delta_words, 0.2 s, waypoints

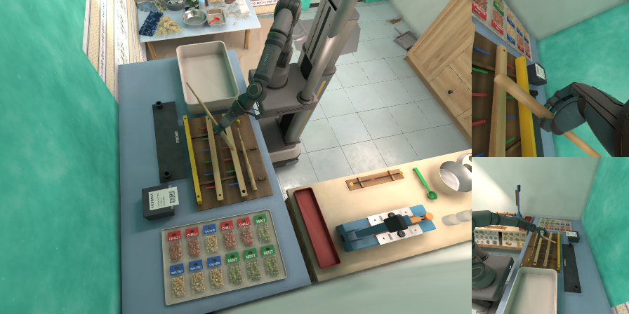R -41 812 525, -44 89 10, -62 -22 -75, 15, tips 13 24 104, 18 52 105, 3 52 105. Base. Camera 1001, 3 90 44, 100 -3 0

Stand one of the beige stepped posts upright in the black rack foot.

R left 55 up 26 away 32 tipaway 7 ccw 10 tipleft 7 close 15t501514496i499491497m500495498 B500500500
